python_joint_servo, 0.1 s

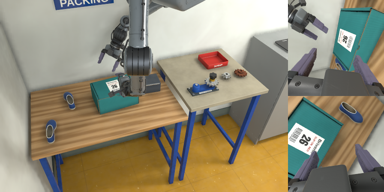R joints 39 4 -85 63 -31 -25 8, 404 151 214, 15 48 -86, 92 25 30, 94. L joints -46 40 -30 99 21 18 -71, 195 243 234, 80 -37 -47, -42 20 -88, 94. Torso joints 765. Base. Camera -623 979 1083, 50 -57 -65, -75 -66 0
right.servo_j([0.675, 0.062, -1.481, 1.094, -0.545, -0.441, 0.147])
right.gripper.move(0.094)
left.servo_j([-0.811, 0.697, -0.518, 1.721, 0.363, 0.316, -1.238])
left.gripper.move(0.094)
torso.move(0.765)
base.move(0.000, 0.000, 0.000)

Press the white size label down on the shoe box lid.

right.servo_j([0.674, 0.062, -1.482, 1.094, -0.543, -0.441, 0.146])
left.servo_j([-0.812, 0.697, -0.518, 1.720, 0.363, 0.317, -1.238])
